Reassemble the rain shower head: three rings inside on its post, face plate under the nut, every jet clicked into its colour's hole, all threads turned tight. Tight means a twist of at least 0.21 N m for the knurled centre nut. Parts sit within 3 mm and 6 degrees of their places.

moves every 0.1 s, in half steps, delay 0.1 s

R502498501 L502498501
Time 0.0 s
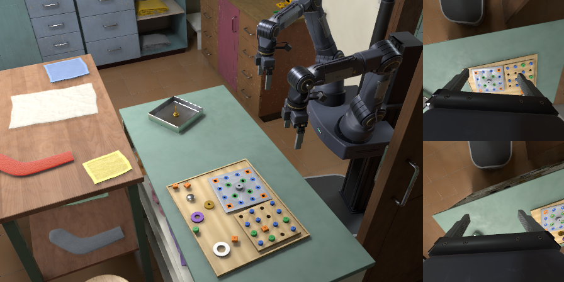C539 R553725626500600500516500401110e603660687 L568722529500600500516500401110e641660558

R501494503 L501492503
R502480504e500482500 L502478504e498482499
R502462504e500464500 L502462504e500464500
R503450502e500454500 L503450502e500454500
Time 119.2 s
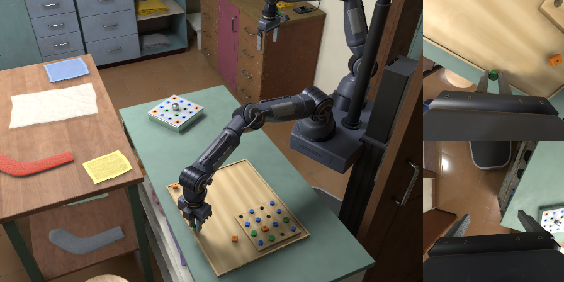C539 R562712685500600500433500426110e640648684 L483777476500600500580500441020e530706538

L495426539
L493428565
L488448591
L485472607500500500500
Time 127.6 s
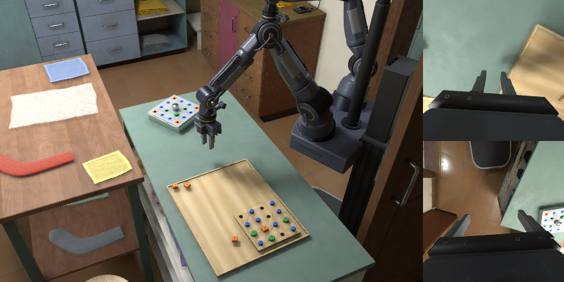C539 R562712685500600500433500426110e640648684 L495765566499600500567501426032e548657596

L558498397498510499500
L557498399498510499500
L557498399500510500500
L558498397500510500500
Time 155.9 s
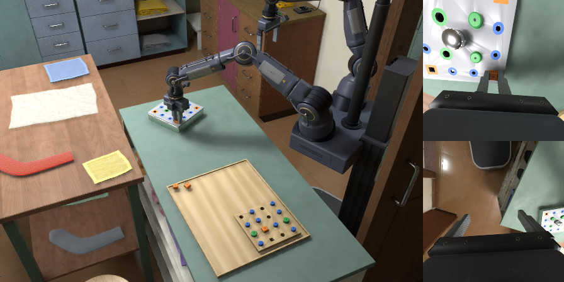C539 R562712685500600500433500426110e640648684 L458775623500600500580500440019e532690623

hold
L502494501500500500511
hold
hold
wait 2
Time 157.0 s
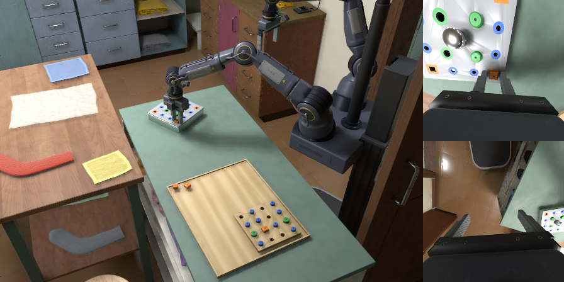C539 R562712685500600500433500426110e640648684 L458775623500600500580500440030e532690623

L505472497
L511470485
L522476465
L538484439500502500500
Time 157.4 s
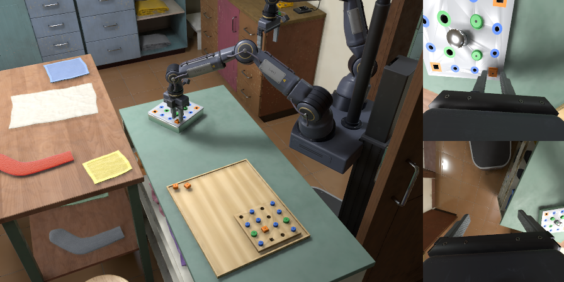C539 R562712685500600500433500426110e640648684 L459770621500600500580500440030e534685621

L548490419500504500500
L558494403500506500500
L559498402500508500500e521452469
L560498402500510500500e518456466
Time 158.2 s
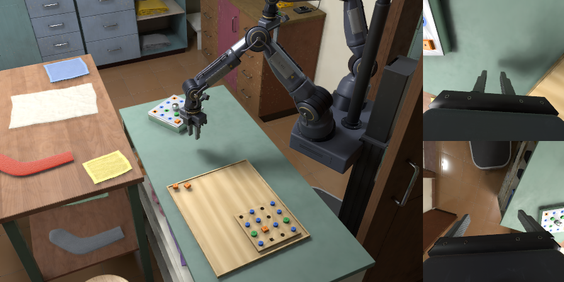C539 R562712685500600500433500426110e640648684 L481769583500600501573501432030e542665605

L559498400500512500500
L562498398500512500500
L561498400500512500500
L560498402498512499500e509486448
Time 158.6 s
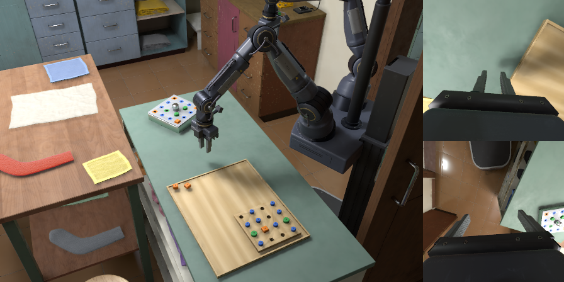C539 R562712685500600500433500426110e640648684 L493769562500600501567501426030e545659592

L559498402498512499500e508490450
L559498400500512500500e508492446
L560498398500512500500
L562498398500512500500
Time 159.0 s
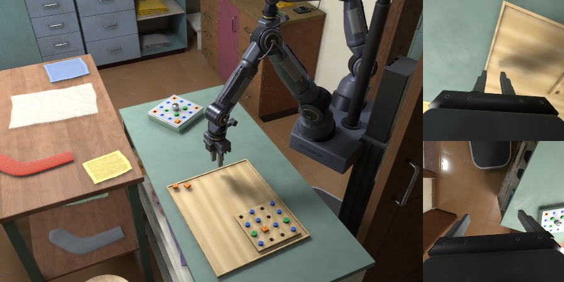C539 R562712685500600500433500426110e640648684 L504769544500600500561501421030e546657583

L561498400498512499500
L559498402498510499500
L558498403500510500500
L561498400500510500500
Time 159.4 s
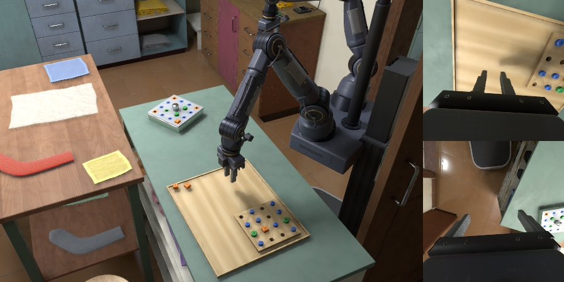C539 R562712685500600500433500426110e640648684 L517769521500600500554500416030e548658568

L561498400499510502500
L559498402499508502500
L559498402500508500500
L561500400e485536444
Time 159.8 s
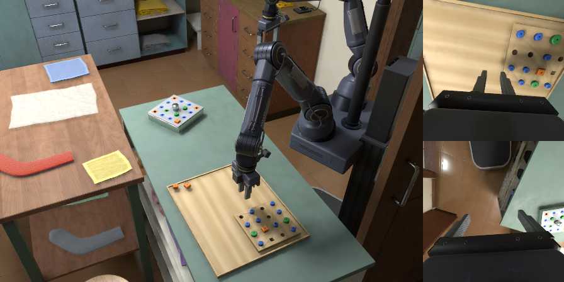C539 R562712685500600500433500426110e640648684 L528769502499600500548501412030e548661560

L560502402e486540442
L556510409
L548518421
L532522450
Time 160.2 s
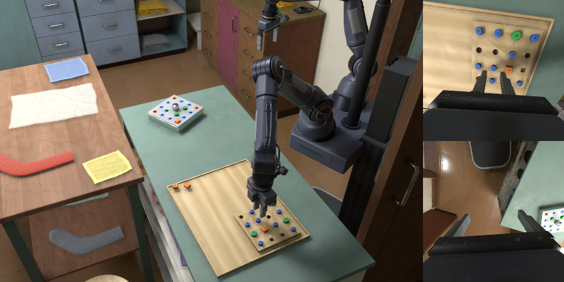C539 R562712685500600500433500426110e640648684 L540770482500600501546501411030e545669547

L517522474
L506512494497502501500
L503504499
hold
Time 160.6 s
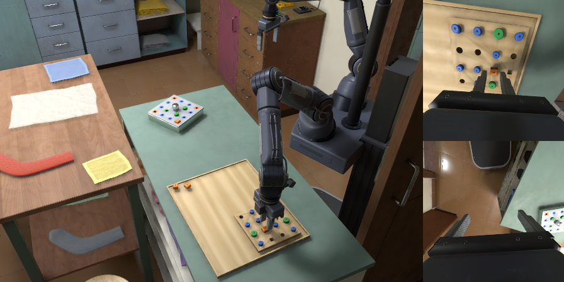C539 R562712685500600500433500426110e640648684 L544775475500600500546500411030e545674541

hold
L502504501500506500500
L503512499500512500500
L503520499500510500500
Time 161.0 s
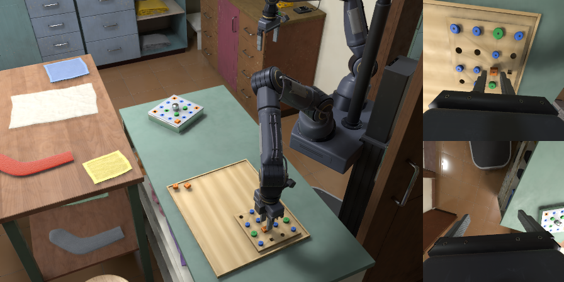C539 R562712685500600500433500426110e640648684 L544775475500600500543500410030e545674541

L503526499500506500500
L503522499
L502516501
hold
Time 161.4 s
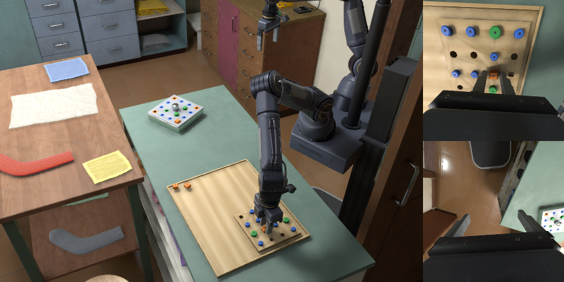C539 R562712685500600500433500426110e640648684 L544780475500600500539500408030e544677539

L504502501
hold
L503498499500500500470
hold
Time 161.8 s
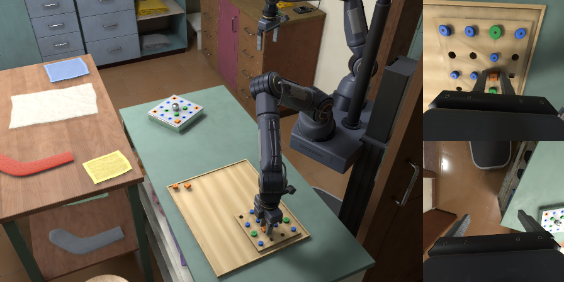C539 R562712685500600500433500426110e640648684 L544781475500600500540500408030e544677539

hold
hold
hold
hold
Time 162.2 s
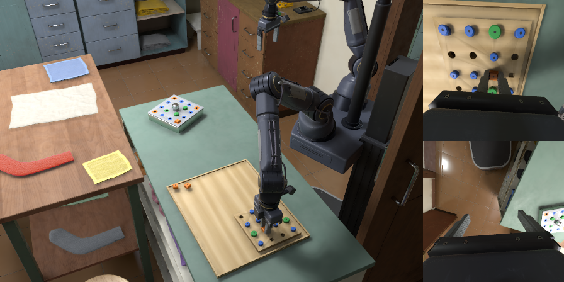C539 R562712685500600500433500426110e640648684 L544781475500600500539500408019e544677539

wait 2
L504494501
L504490501
L504484501
L504480501
hold
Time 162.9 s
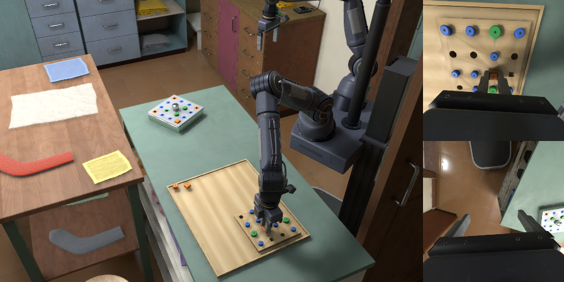C539 R562712685500600500433500426110e640648684 L544779475500600500539500408019e544676540

L502494501
hold
hold
L502486501
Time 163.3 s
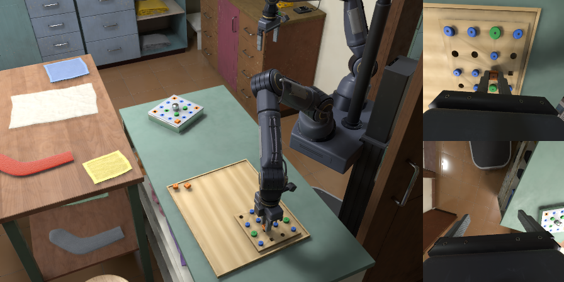C539 R562712685500600500433500426110e640648684 L544778475500600500540500408019e544675540

L500470506
L493452527
L483446551500498500500
L473456580500494500500
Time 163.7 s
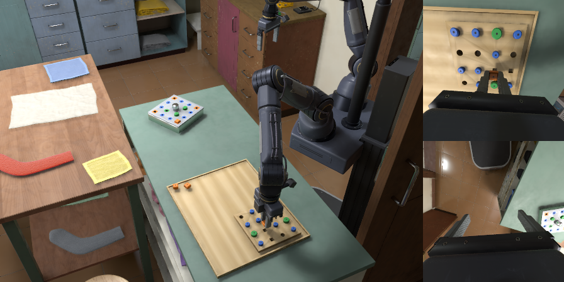C539 R562712685500600500433500426110e640648684 L543773477500600500539500408019e546671543

L467476597502492501500e513450568
L464490608502492501500
L464496608500490500500
L464498608500490500500
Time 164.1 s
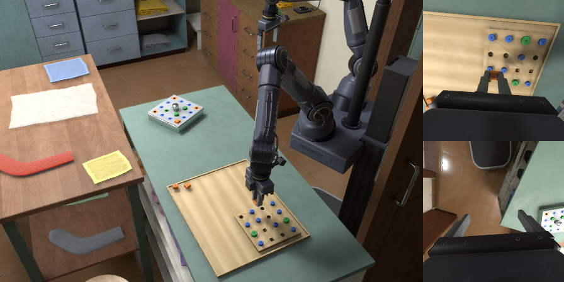C539 R562712685500600500433500426110e640648684 L535767499500600500545500411019e551658560

L464498608503490499500
L460498611503490499500
L461498609500488500500
L463498610500488500500
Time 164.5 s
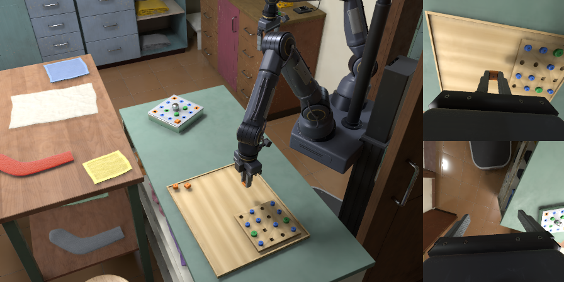C539 R562712685500600500433500426110e640648684 L528766519500600500551500414019e555653567

L463498610500488500500e514488547
L463498610500488500500e506492551
L460498611502488501500e501494553
L462498607502486501500
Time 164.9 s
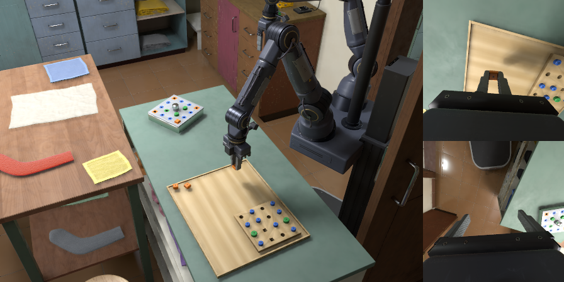C539 R562712685500600500433500426110e640648684 L519766542500600499558499418019e559650577

L463498610502486501500
L463498610499488502500
L463498610499488502500
L461498609500488500500
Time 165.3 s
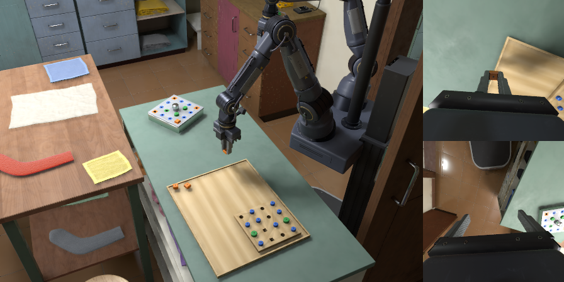C539 R562712685500600500433500426110e640648684 L511766564500600500565500424019e558650589

L460498611502488501500
L463498610502488501500
L464498608502488501500
L463498610500490500500e497530573
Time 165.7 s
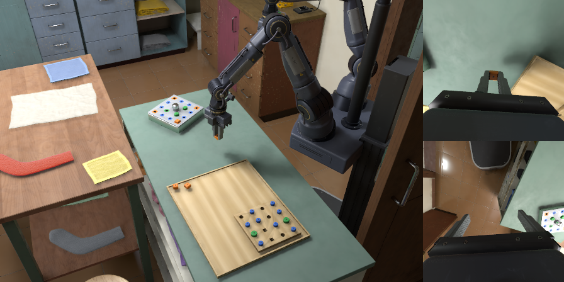C539 R562712685500600500433500426110e640648684 L501766590500600500573500431019e556654607

L463498610500490500500e497534573
L464498608502490501500e494536568
L462498605502490501500e493536559
L462498605502492501500e492540556
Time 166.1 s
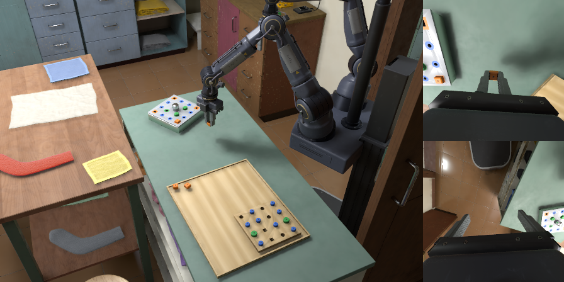C539 R562712685500600500433500426110e640648684 L493766613500600500578500437019e555662621

L461498609500494500500e490546554
L462500612499496502500
L462502607
L466508596
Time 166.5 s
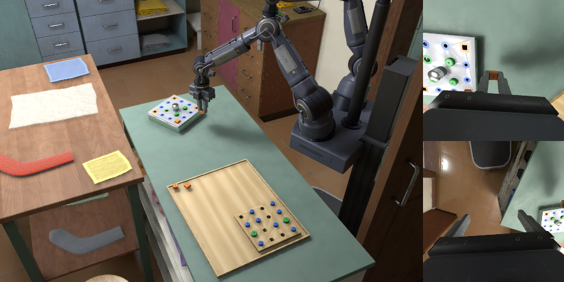C539 R562712685500600500433500426110e640648684 L485767636500600499580500440019e553672631

L470516583502500501500
L482522553
L491520527
L499512508
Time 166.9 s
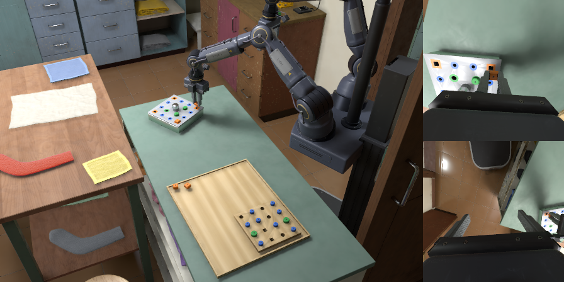C539 R562712685500600500433500426110e640648684 L479770650500600500580500440019e550679636

hold
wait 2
L501498498
hold
L499498497
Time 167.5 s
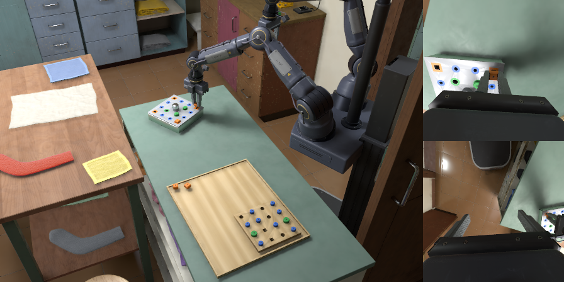C539 R562712685500600500433500426110e640648684 L479771652500600500580500440019e549681636

hold
hold
hold
L505506497
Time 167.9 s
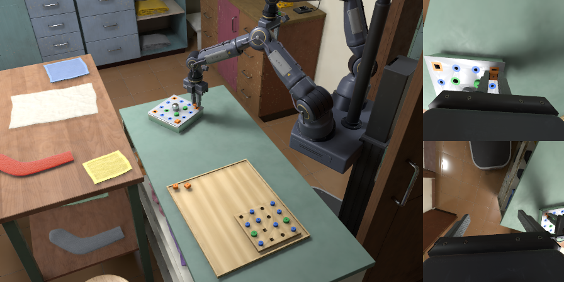C539 R562712685500600500433500426110e640648684 L479771651500600500580500440019e549681636

L505512497
L504518499
L502518501
L503524499
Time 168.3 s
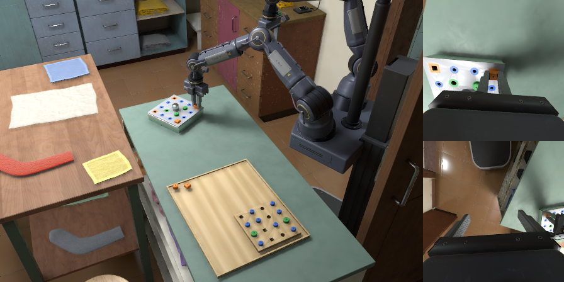C539 R562712685500600500433500426110e640648684 L479774652499600500580501440019e549682636

L501528496
L501532496
L501532496
hold
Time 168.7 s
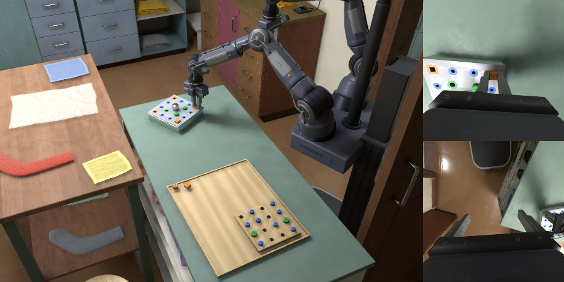C539 R562712685500600500433500426110e640648684 L479775652499600500580501440019e548683637

hold
L501524496
L501514496
L501506496
L503498497
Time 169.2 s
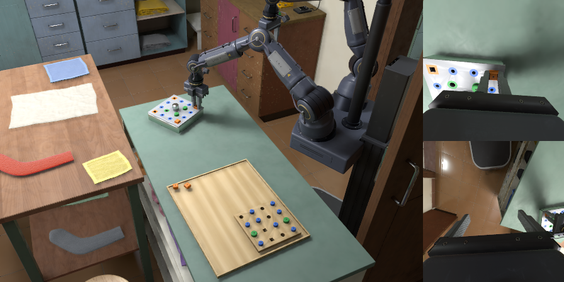C539 R562713685500600500433500426110e640648684 L479775652499600500580501440019e548682637

L503496497
hold
hold
hold
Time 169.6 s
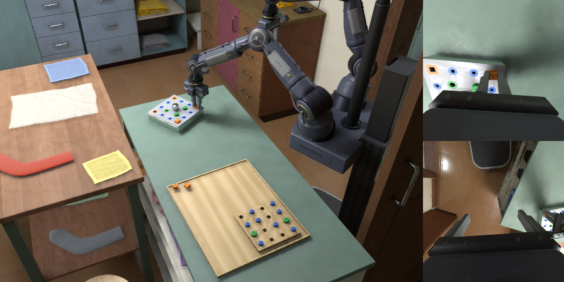C539 R562712685500600500433500426110e640648684 L479775652500600500580501440019e548682636

L501496496500500500511
hold
hold
hold
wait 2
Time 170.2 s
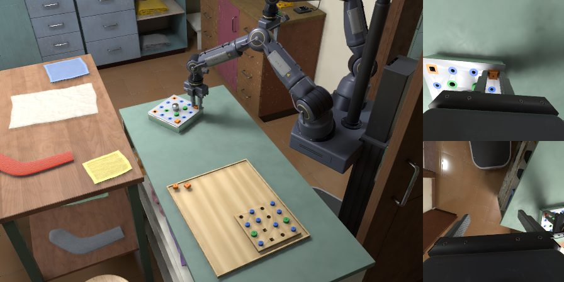C539 R562712685500600500433500426110e640648684 L479775651500600500580501440030e548682636

hold
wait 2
L504498501
hold
L504498501
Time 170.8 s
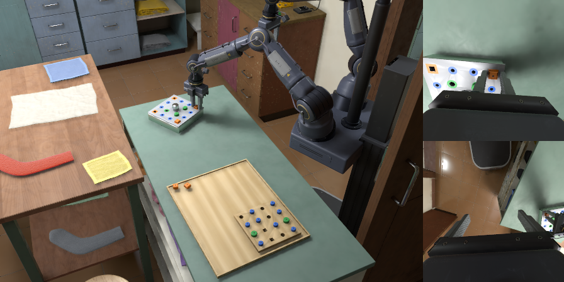C539 R562712685500600500433500426110e640648684 L479775651500600500580500440030e548682636

hold
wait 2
L503486499e504502506
L503472497
L508470484
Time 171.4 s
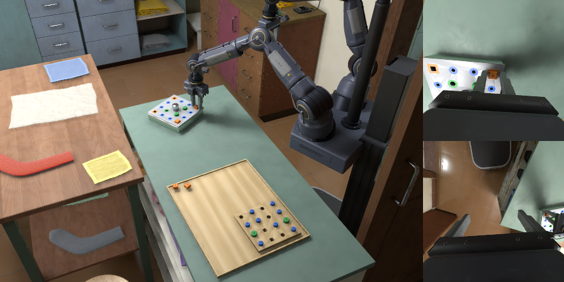C539 R562712685500600500433500426110e640648684 L479772651500600500580500440030e550681637

L514478465
L521486437
L529490415500502500500
L532494399500506500500
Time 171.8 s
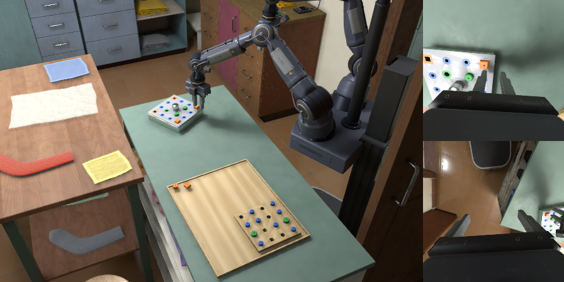C539 R562712685500600500433500426110e640648684 L483769640500600500580501440030e552673632

L536496394500506500500
L536498392498508499500
L536498394498508499500
L534498393500508500500
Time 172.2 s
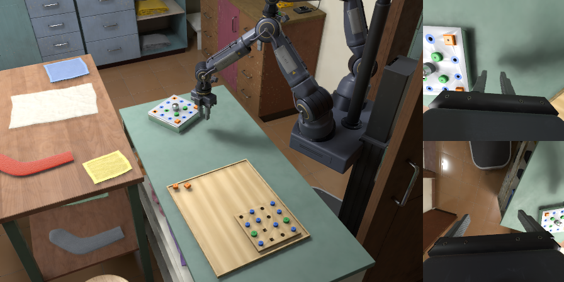C539 R562712685500600500433500426110e640648684 L490769618500600500576500435030e553664621

L535498389500508500500e498470449
L536498392498508499500
L535498396498510499500
L536500392500510500500
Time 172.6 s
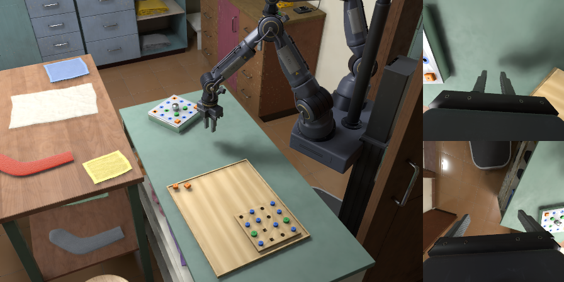C539 R562712685500600500433500426110e640648684 L496769598500600500573500431030e553659613

L535500396500510500500
L536498392500510500500
L535498396500510500500
L535498391498510499500
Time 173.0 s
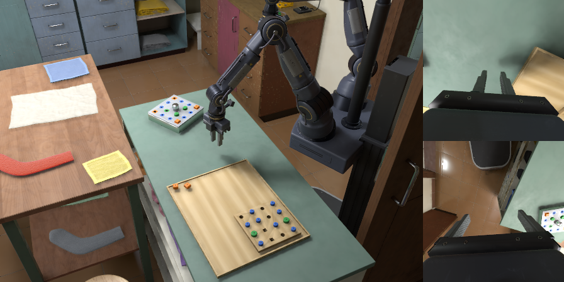C539 R562712685500600500433500426110e640648684 L503769576500600501567501426030e553654598

L535498391498510499500
L535498396500510500500
L536498392500510500500
L536498392500510500500
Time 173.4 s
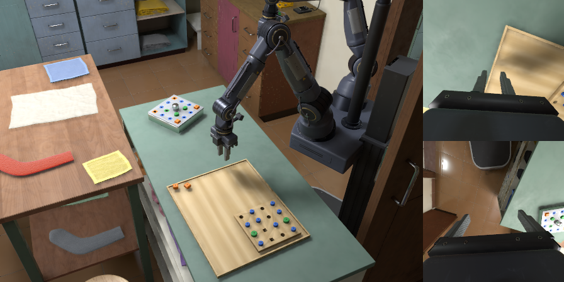C539 R562712685500600500433500426110e640648684 L511769551500600501561501421030e553652582

L536498392500510500500
L535498396497510501500e489512458
L535498396497510501500e486516461
L536498394500510500500
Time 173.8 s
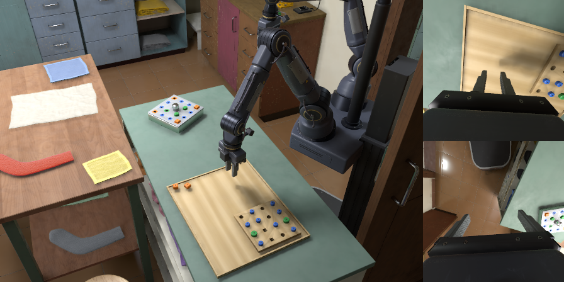C539 R562712685500600500433500426110e640648684 L518769528500600500555500417030e551655572

L536498392500510500500
L534498393500508500500
L536498394500508500500
L536500394500508500500
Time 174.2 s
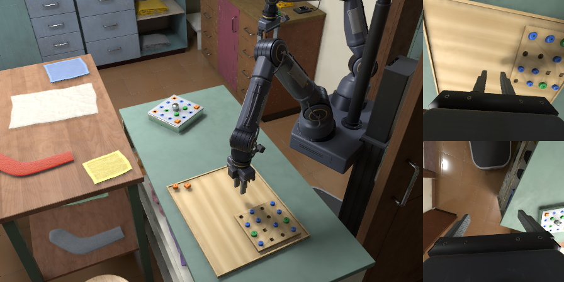C539 R562712685500600500433500426110e640648684 L524769508500600501550501414030e548659564

L535500396497508501500
L536498394497506501500
L536498392499504502500
L536500392500502500500
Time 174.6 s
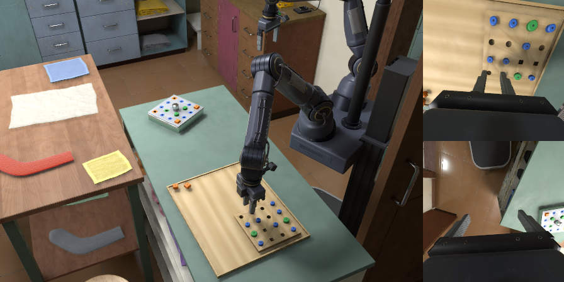C539 R562712685500600500433500426110e640648684 L531769486500600500546500411030e545666552

L536502394
L531510407
L529518421e502558444
L520522448
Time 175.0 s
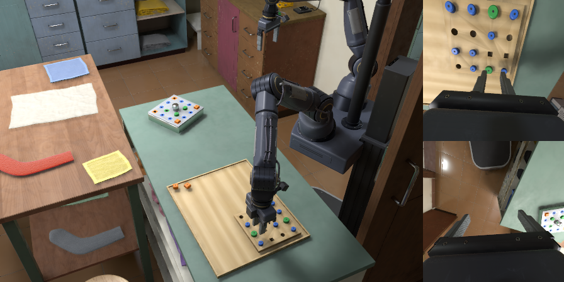C539 R562712685500600500433500426110e640648684 L538772464500600501545500411030e545681534

L511520474
L504512493
hold
L502500501
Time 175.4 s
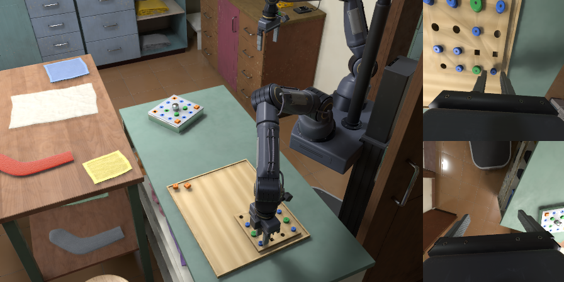C539 R562712685500600500433500426110e640648684 L539775460500600500545500411030e545684531

hold
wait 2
L502504501
L502512501
L503520499
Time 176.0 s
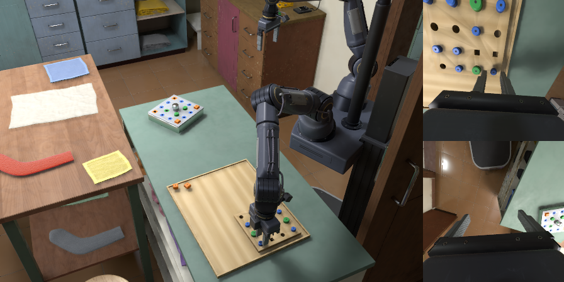C539 R562712685500600500433500426110e640648684 L539776460500600500545500411030e544685531

L503524499
L502520501
L502516501
L502508501
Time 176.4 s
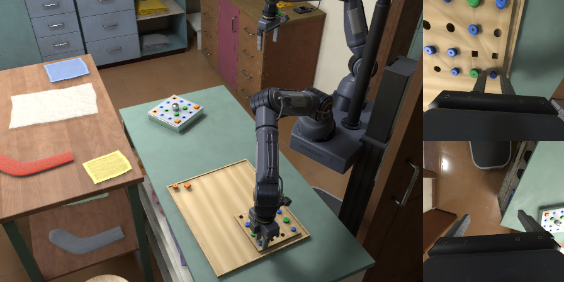C539 R562712685500600500433500426110e640648684 L539781460500600500545500411030e544687530

hold
hold
L502498501500500500470
hold
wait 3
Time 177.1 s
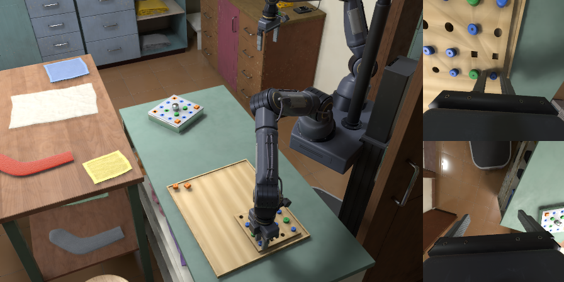C539 R562712685500600500433500426110e640648684 L539781460500600500545500411024e544688530

hold
hold
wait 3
L502494501
L502488501
